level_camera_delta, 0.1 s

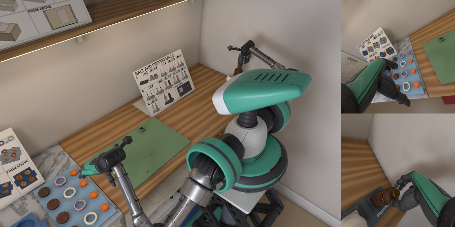R 465 856 1471, 2 100 -1, 22 1 98, 34, tips 15 22 124, 24 71 125, 6 71 125, -10 40 66, -21 39 59. L -262 798 556, 0 100 0, 88 0 -47, 96, tips 15 12 123, 21 -106 124, 4 -106 125, -13 -107 122, -28 -104 102. Base. Camera 1037, 0 65 76, 100 0 0

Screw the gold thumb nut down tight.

R497496499500452502501t500500500i500499500r500500500l500500499 L499500500 B500500500
